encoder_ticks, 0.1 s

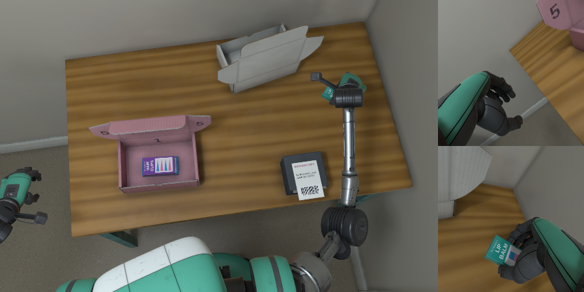R joints 48 46 -12 72 29 -77 35, 614 -521 916, 5 7 -100, 77 -64 -1, 40, tips 15 16 125, 21 71 125, 4 72 125, -12 72 121, -28 90 109. L joints 41 115 -56 129 58 -19 46, 424 401 922, 18 -1 -98, -98 8 -18, 35, tips 15 -22 125, 21 -72 125, 4 -72 126, -13 -72 122, -27 -74 109. Torso joints 238. Base. Camera 96 -93 2111, 31 -3 -95, -12 -99 0
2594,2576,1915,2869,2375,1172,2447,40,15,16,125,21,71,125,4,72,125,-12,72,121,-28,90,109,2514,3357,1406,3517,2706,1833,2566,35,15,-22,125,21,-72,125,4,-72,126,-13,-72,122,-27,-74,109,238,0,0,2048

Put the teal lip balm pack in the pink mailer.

2598,2574,1913,2863,2373,1174,2445,25,14,29,123,21,65,124,4,69,125,-12,69,121,-27,90,109,2512,3353,1409,3514,2707,1830,2565,35,15,-22,125,21,-72,125,4,-72,126,-13,-71,121,-27,-74,109,238,-36,26,2044
